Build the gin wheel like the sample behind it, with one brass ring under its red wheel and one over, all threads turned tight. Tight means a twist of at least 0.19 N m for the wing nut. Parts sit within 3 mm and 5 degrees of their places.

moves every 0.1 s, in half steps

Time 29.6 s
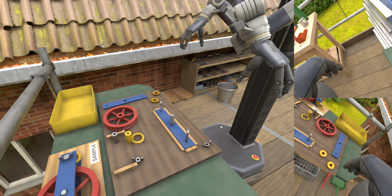C531 R563542454500600500405500470096t515488623i521606624m504606625r487607622l472604602e642541449 L587554349494600502444495582096t515512623i521394624m504394625r487393622l472396602e617534430

R502500502 L502498502
Lm500502500
Li498500500m500519499r500511501l500502501
Li496500500m500544485r500542494l502524507
Li495500500m502555462r502563467l506554496
Lm502540457r503550448l507561468
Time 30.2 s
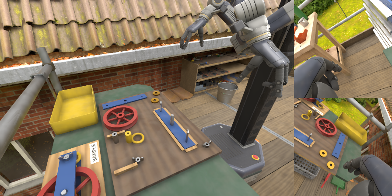C531 R563542454500600500405500470096t515488623i521606624m504606625r487607622l472604602e642541449 L587554349494600502444495582076t515512623i517395624m505448599r488450602l476438605e617534430

Li498500500m502517470l505538455
Lm501504487l501511465
Lm500501494l500500486
Lm500500495r500500498l501500496
Rm500498500 Lr500499496l501499497
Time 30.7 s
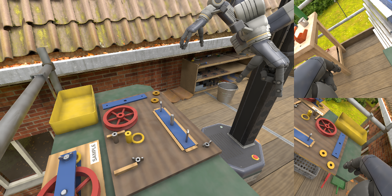C531 R563542454500600500405500470096t515488623i521606624m504606625r487607622l472604602e642541449 L587554349494600502444495582072t515512623i515394624m506456575r490460570l479462562e617534430

Ri498500500m500481499r500489501l500498501 Ll500499497
Ri496500500m500456485r500458494l502476507 Lr500500498
Ri495500500m502445462r502437467l506446496 Lr500500499
Rm502460457r503450448l507439468
Ri498500500m502483470l505462455
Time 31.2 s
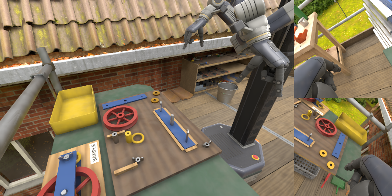C531 R563542454500600500405500470072t515488623i516604624m506545585r490540580l478541586e642541449 L587554349494600502444495582072t515512623i515394624m506456574r490460566l479461560e617534430

Rm501496487l501489465
Rm500499494l500500486
Rm500500495r500501495l501500495
Rl501501497 B502498503
Rr500500498l501500499 B509492513
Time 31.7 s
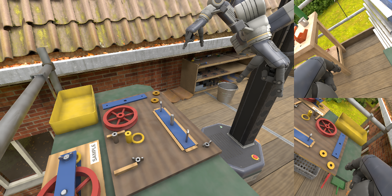C531 R562542453500600500405500469072t515488623i515605624m506544574r490540567l479538561e642541450 L588554349493600502443495582072t515512623i515394624m506456574r490460566l479461560e617534430

Rr500500499l500501499 B517483525
B526475537
B533469547
B539465555
R498500500 B544461561
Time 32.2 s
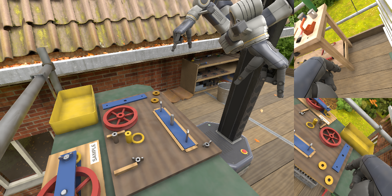C531 R542542445500600500411500454072t515488623i515605624m506544574r490540566l479539560e624541454 L585554346493600500430495571072t515512623i515394624m506456574r490460566l479461560e602534430

B547459566
B548458568
L502500500 B547459567
B544460563
B540464557
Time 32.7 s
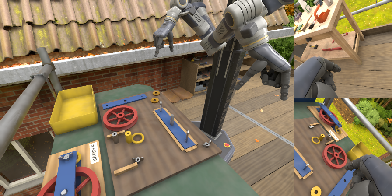C531 R517542425500600500426500433072t515488623i515606624m506544574r490540566l479539560e594541454 L583554340494600499414495551072t515512623i515394624m506456574r490460566l479461560e578534426

B535468550
B528474541
B520481529
B512489517
hold
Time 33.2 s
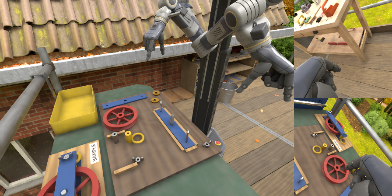C531 R507542414500600500434500424072t515488623i515606624m506544574r490540566l479539560e578541452 L583554337494600498409495541072t515512623i515394624m506456574r490460566l479461560e566534421

hold
B500500500
R502504500 L502504500
R498518498e500516498 L498518500e500516496
R498532500e500532496 L498532500e498532498
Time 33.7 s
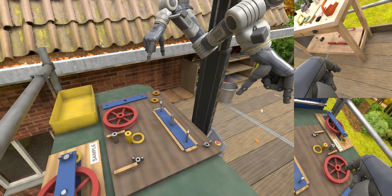C531 R507545413500600500434500425072t515488623i515606624m506544574r490540566l479539560e577542452 L583557337494600498409495541072t515512623i515394624m506456574r490460566l479461560e566536421

R500542502e498542500 L500542502e500542500
R502550504e499548510 L502548502e504546502
R504546504e501546506 L502546504e502544500
R502540502e500542500 L502542504e500542500
R500538502e498538496 L502538502e500538498
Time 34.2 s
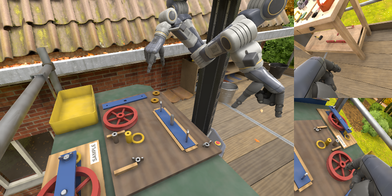C531 R507557414500600500434500425072t515488623i515606624m506544574r490540566l479539560e577555453 L583570337494600498409495541072t515512623i515394624m506456574r490460566l479461560e567548422

R500540502e498540498 L500538500e500538498
R500540502e500540498 L500538502e500540498
R500540502e500540498 L502538502e500540498
R502538502e500538498 L502538502e500540498
R502532502e499534492 L502532502e496536498
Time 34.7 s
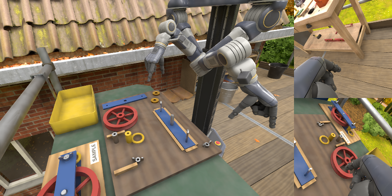C531 R507568414500600500434500425072t515488623i515606624m506544574r490540566l479539560e577566453 L583581337494600498409495541072t515512623i515394624m506456574r490460566l479461560e567559422

R500520502e498524484 L500520502e494526497
R500506502
L500498502
hold
hold
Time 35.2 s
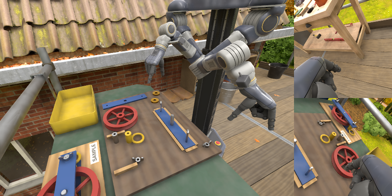C531 R507570414500600500434500425072t515488623i515606624m506544574r490540566l479539560e577569451 L583583337494600498409495541072t515512623i515394624m506456574r490460566l479461560e566563421

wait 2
L500496498498500500500
L501490492496502502500e503504490
L500484484494502505500e506508481
L502478478491504507500e509508475
L499470470489506507500e511510471
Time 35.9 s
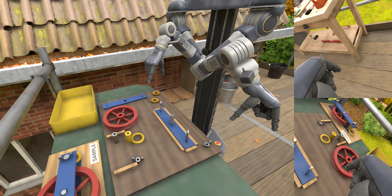C531 R507570414500600500434500425072t515488623i515606624m506544574r490540566l479539560e577569451 L583579333490599494410494543072t515512623i515394624m506456574r490460566l479461560e567564418

L498464464485508508500e514512464
L500458462483510510500e520514460
L500452462483512510500e525514455
L498450462481516506500e531516452
L494450462480520504500e535520452
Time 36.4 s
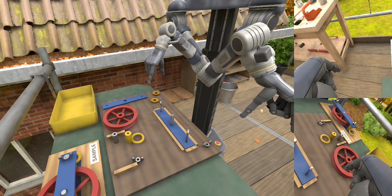C531 R507570413500600500434500425072t515488623i515606624m506544574r490540566l479539560e577569451 L582567322482596480415495553072t515512623i515394624m506456574r490460566l479461560e573568406

L492448467480522504500e539518450
L489452473482524500500e545518451
L486458479484528498500e551518454
L485466488485532496500e556518458
L481476494489534491500e558518461
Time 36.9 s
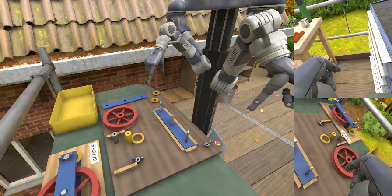C531 R507570413500600500434500425072t515488623i515606624m506544574r490540566l479539560e577569451 L579556314476593471429504570072t515512623i515394624m506456574r490460566l479461560e586572393

L480488500493536489500e559516465
L479500506499538488500e561512467
L479510510503538488500e563510469
L483520514506540485500e561506471
L488530517510540485500e560506475
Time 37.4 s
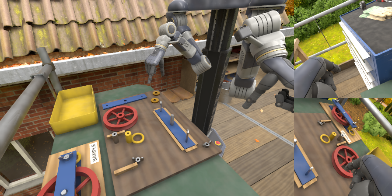C531 R507570413500600500434500425072t515488623i515606624m506544574r490540566l479539560e577569451 L573557315479595479463513592072t515512623i515394624m506456574r490460566l479461560e603576384

L494534523514536484500e558504480
L497538526514532484500e555502484
L499538528515530486500e551502490
L503538530515528488500e544502495
L505534530515524490500e538502496
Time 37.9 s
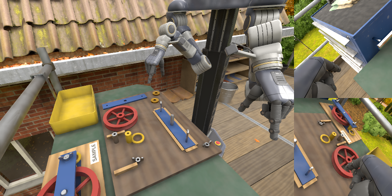C531 R507570413500600500434500425072t515488623i515606624m506544574r490540566l479539560e577569451 L573568322489599497494502600072t515512623i515394624m506456574r490460566l479461560e617577380

L505530526513520491500e532500497
L504522522511516493500e524498499
L504516518508510495500e518500500
L503510512506506497500e510500499
Le504500500
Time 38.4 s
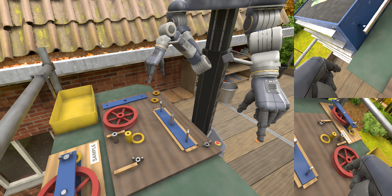C531 R507570413500600500434500425072t515488623i515606624m506544574r490540566l479539560e577569451 L574574328496600507507493599072t515512623i515394624m506456574r490460566l479461560e623577380

L500498504
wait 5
L500498504
hold
hold
hold
L498496502498502500500
L496496500498506500500e507496493
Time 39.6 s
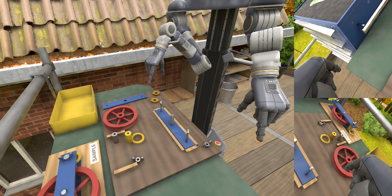C531 R507570413500600500434500425072t515488623i515606624m506544574r490540566l479539560e577569451 L574574328496600507508493599072t515512623i515394624m506456574r490460566l479461560e624577380

L494494497498514502500e517492488
L491492491496522504500e529490485
L489490491495528507500e538486484
L487492493495532509500e550482482
L490494499497536510500e561476483
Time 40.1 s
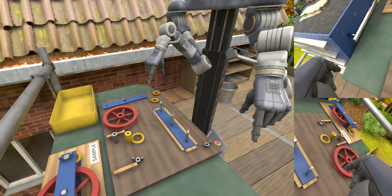C531 R507570413500600500434500425072t515488623i515606624m506544574r490540566l479539560e577569451 L571572325493600505530497595072t515512623i515394624m506456574r490460566l479461560e633573376

L496498504501538510500e569474488
L503504512503538512500e576470496
L508508517505534513500e583470503
L515512523508530515500e582468511
L521514526512524517500e581468519
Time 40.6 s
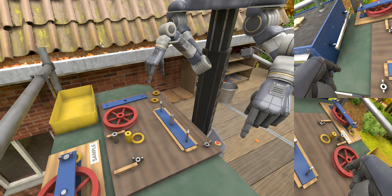C531 R507570413500600500434500425072t515488623i515606624m506544574r490540566l479539560e577569451 L572574329485598513560499580072t515512623i515394624m506456574r490460566l479461560e654565375

L525512527514518519500e575470524
L527510525514512519500e565472527
L524508521514506517500e553476528
L522506518512502515500e543480526
L516504514509500511500e530484519
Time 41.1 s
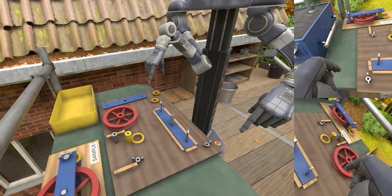C531 R507570413500600500434500425072t515488623i515606624m506544574r490540566l479539560e577569451 L579577335471592526568500574072t515512623i515394624m506456574r490460566l479461560e671558383

L509502509505500506500e517490512
L505500506
hold
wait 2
R500498502
R498494500498500500500
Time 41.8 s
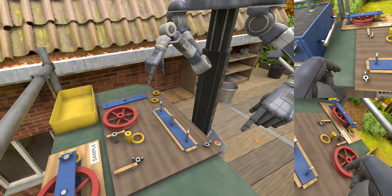C531 R507570413500600500434500425072t515488623i515606624m506544574r490540566l479539560e577569451 L580577336469591528568500574072t515512623i515394624m506456574r490460566l479461560e673557384

R496490496496500502500e493502495
R493486491494502503500e488506497
R490482485490502503500e483506496
R490476481489502505500e481506494
R490472479489502505500e479506492
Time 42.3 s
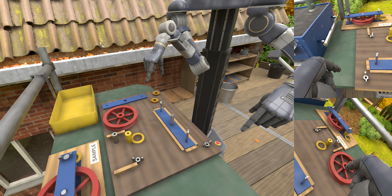C531 R505566409497600494434493426072t515488623i515606624m506544574r490540566l479539560e574570450 L580578336469591528568500574072t515512623i515394624m506456574r490460566l479461560e673557384

R489468477487502505500e475506493
R487464475485502506500e471508493
R487460471483502508500e465510494
R489458469481500508500e463512496
R493458469483500508500e461512496
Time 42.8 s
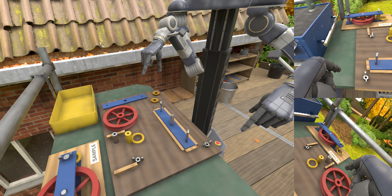C531 R502555400490597479433478429072t515488623i515606624m506544574r490540566l479539560e565572448 L580577336469591528568500574072t515512623i515394624m506456574r490460566l479461560e673557384

R497456468483500508500e457512497
R499458468481498508500e454512501
R503460468483496506500e452512503
R506464465485494506500e450512505
R510470467485494506500e449514510
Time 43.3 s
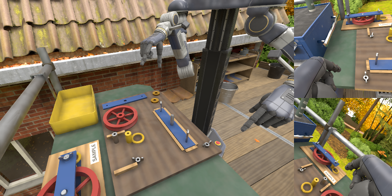C531 R502544390484592464437463432072t515488623i515606624m506544574r490540566l479539560e552575448 L580577336469591528568500574072t515512623i515394624m506456574r490460566l479461560e673557384

R517478468486494504500e449514512
R521486470488492501500e447512514
R521492472490492499500e446510518
R521496476492492497500e446508520
R522496482492494497500e446506520
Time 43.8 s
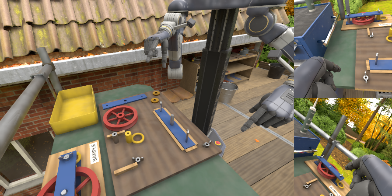C531 R507540380486588454442455432072t515488623i515606624m506544574r490540566l479539560e538578452 L580577336469591528568500574072t515512623i515394624m506456574r490460566l479461560e673557384

R519492488489496495500e442504520
R511486495487498493500e438498519
R506480503485500492500e436494519
R501476512485502492500e432490521
R498478518487504491500e428486524
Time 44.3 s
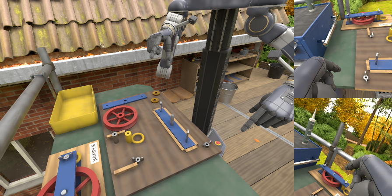C531 R510536378491582444440451437072t515488623i515606624m506544574r490540566l479539560e520577458 L580577336469591529568500574072t515512623i515394624m506456574r490460566l479461560e673557384

R494484523487504491500e431484530
R495492525491504493500e436484537
R495502527495504492500e438482541
R495514529499504490500e441482549
R493524531501504490500e445482552
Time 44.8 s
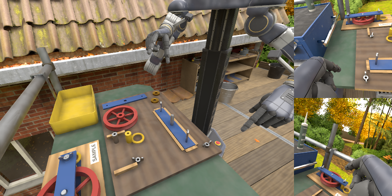C531 R509536384495579439433452443072t515488623i515606624m506544574r490540566l479539560e503573468 L580577336469591528568500574072t515512623i515394624m506456574r490460566l479461560e673557385

R492532535503506490500e450480558
R492540539507508487500e456480559
R492544541508508485500e462480558
R492548541510508485500e468480560
R491552543512510485500e474480559
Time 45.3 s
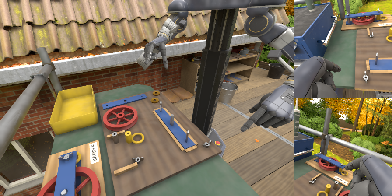C531 R507548395501583444424464446072t515488623i515606624m506544574r490540566l479539560e492568485 L580577336469591529568500574072t515512623i515394624m506456574r490460566l479461560e673557384

R493552545512510485500e478480559
R495550547512510485500e484482558
R495548547512512485500e488482554
R497546547512512485500e491484549
R499544544512510485500e495486545
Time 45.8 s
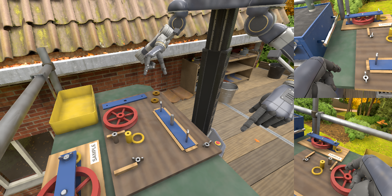C531 R506562407508588453414482452072t515488623i515606624m506544574r490540566l479539560e488563501 L580577336469591528568500574072t515512623i515394624m506456574r490460566l479461560e673557384

R499538542511510487500e496486541
R500534540509510489500e500488536
R502530536509510489500e501490530
R501524530507508489500e503488524
R503520524507506491500e500492520
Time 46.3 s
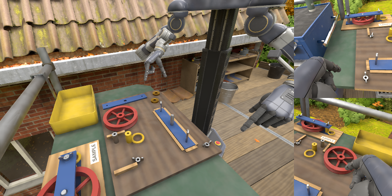C531 R506571417514590459409495459072t515488623i515606624m506544574r490540566l479539560e489560512 L580577336469591528568500574072t515512623i515394624m506456574r490460566l479461560e673557384

R502514520505506493500e502494514
R502508514e501496510
R501504508
hold
hold
hold
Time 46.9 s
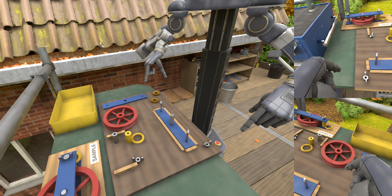C531 R507574420516591461408500462072t515488623i515606624m506544574r490540566l479539560e489559514 L580577336469591528568500574072t515512623i515394624m506456574r490460566l479461560e673557384

hold
hold
R502500504
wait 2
R500516502t500502500i500499500 Lt500498500i500501500
R498534502t500510501i500491501 Lt500490502i500509502
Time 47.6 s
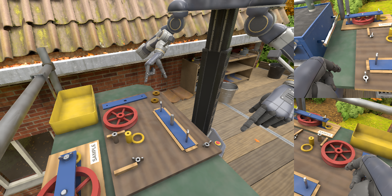C531 R507575420516591461408499462071t515488623i515605624m506544574r490540566l479539560e490560515 L580577336469591528568500574071t515512623i515395624m506456574r490460566l479461560e673557384

R496544504t500513501i500488501 Lt500487501i500512501
R498550504t500513499i500485495 Lt500487499i500515496
R498558504502500498500t500512493i500486489e513498527 Lt500489494i500512492
R498562504t500510490i500493492e511496523 Lt500489487
R496562502t500503494i500496493e512500521 Lt500496494i500504492
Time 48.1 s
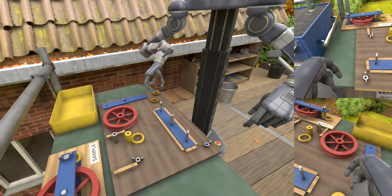C531 R506590421517591461408501462040t515509618i516583616m506544574r490540566l479539560e494560523 L580577336469591528568500574041t515491618i516415618m506456574r490460566l479461560e673557384

R496558502t500503494e514502517 Lt500497494i500503495
R498552504t500503499i500496499r500500499l500500499e511502513 Lt500497498i500504498r500500499
R500546504t500502496i500500499e509502509 Lt499498497i499501499
R500538502e507504505
R500530502e506504501 Lt500501499i500499499
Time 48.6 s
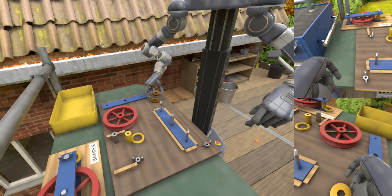C531 R505604421517591461408501462035t516512612i516581613m506544574r490540566l479539559e497561526 L580577336469591528568500574035t515487612i515419613m506456574r490460566l479461560e673557384

R500516502r500500501l500500501e504502502
hold
hold
hold
R500508502
R500520502498500502500
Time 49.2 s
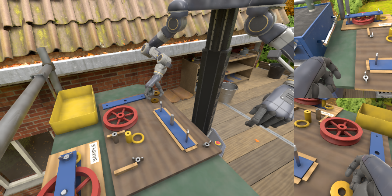C531 R505607421517591462408501462036t515512611i516582612m506544574r490540566l479539560e498561527 L580577336469591528568500574036t515488612i515418613m506456574r490460566l479461560e673557384

R500522502
R500518504
hold
R500502502
hold
hold
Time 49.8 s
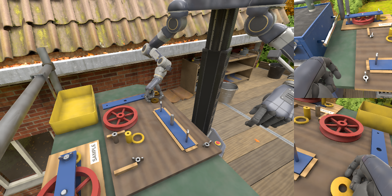C531 R505611421516591461408500462036t515512611i516582612m506544574r490540566l479539560e499562527 L580577336469591528568500574036t515488612i515418613m506456574r490460566l479461560e673557384

R500504500t500504495i500496495
R500508500t501505495i501495495
R502510500i501495496
R502510500t501504499i501496499
Rt501505500i499500500
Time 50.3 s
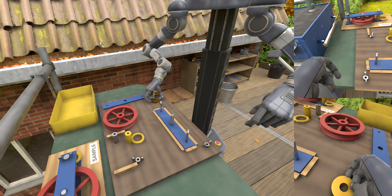C531 R505613421516591461408500462028t516517606i516576607m506544574r490540566l479539560e500562527 L580577336469591528568500574036t515488612i515418613m506456574r490460566l479461560e673557384

Rt500505499i500495499m500500499r500500499l500500499
Rt500510498i501490497m500500497r500500497l501500497
Rt500514497i502485496
R498498500i502487496m500500497r500500497l501501497
R498488500t500515497i502486496m500500497r500500497l501500497
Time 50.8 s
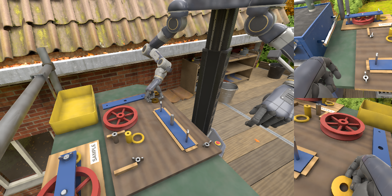C531 R505613421516591461408500462026t517519606i516575607m506544571r490540563l479539557e500562527 L580577336469591528568500574036t515488612i515418613m506456574r490460566l479461560e673557384

R500466500m500500497r500500497l500500498
R502444502m500500497r500500497l500500498
R504426496500502500500e484498482
R506420483500504500500m500500497r500500497l500501498e486514459
R515438454500508500500e497546418
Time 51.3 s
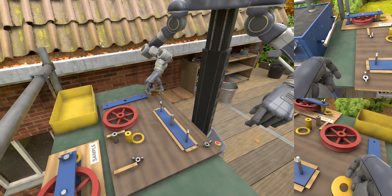C531 R506597419515591461407500463025t516519607i516575607m506544567r491540559l479540554e497563523 L580577336469591528568500574036t515488612i515418613m506456574r490460566l479461560e673557384

R524460427500514500500m500500497r500501498l500501498e513566378
R529476418500516500500e536568369
R530486420500516502500e541552379
R528492423500516502500m500501499r499501499l500501499e526526385
R528490421498516500500e508500385
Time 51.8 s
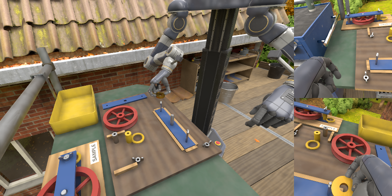C531 R512591397510591460403500477026t516519607i516575607m506544564r490541557l478541552e503577489 L580577336469591528568500574036t515488612i515418613m506456574r490460566l479461560e673557384

R529488416498516500500e506488385
R532486410498516500500r500502499
R534488408498516500500
R533494412498516500500
R528508429498512500500
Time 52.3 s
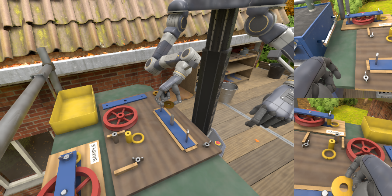C531 R520589372503591459400500493026t516519607i516575607m506545563r490543556l478542551e507570458 L580578336469591528568500574036t515488612i515418613m506456574r490460566l479461560e673557384

R518526460498506500500
R507532487498502500500
R500518500
hold
hold
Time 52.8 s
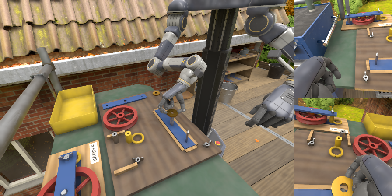C531 R522594366502591458400500496026t516519607i516575607m506545563r490543556l478542551e510570454 L580577336469591528568500574036t515488612i515418613m506456574r490460566l479461560e673557385

hold
R502506504496500498500
R502514504491500495500e498508514
R500522504
R500528504
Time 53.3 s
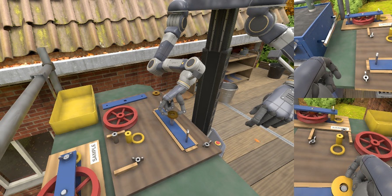C531 R522597366504589455400502496026t516519607i516575607m506545563r490543556l478542551e510571456 L580577336469591528568500574036t515488612i515418613m506456574r490460566l479461560e673557384

R500542502
R500554502
R500550504
R500538504
R500518502
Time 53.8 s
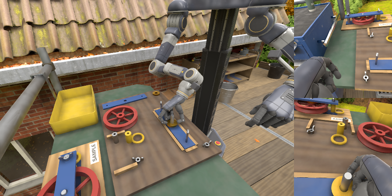C531 R522610366504589455400502496026t516519607i516575607m506545563r490543556l478542551e513575460 L580577336469591528568500574036t515488612i515418613m506456574r490460566l479461560e673557384

R500504502e496496498
Re494496497
hold
Rt502511497i502489497
Rt500504499i500496499
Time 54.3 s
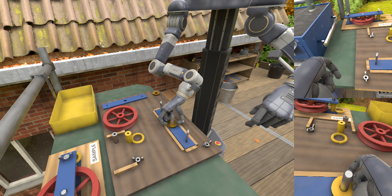C531 R522610366504589455400502496026t516519607i516575607m506545563r490543556l478542551e512575460 L580577336469591528568500574036t515488612i515418613m506456574r490460566l479461560e673557384

R500498502t500499500i500501500
R500496502t498498501i499502500
R500490502t499497502i499503501
R500472502t499496503i499504504
R498454502t500496503i499504504m500499505r500498503l500499504
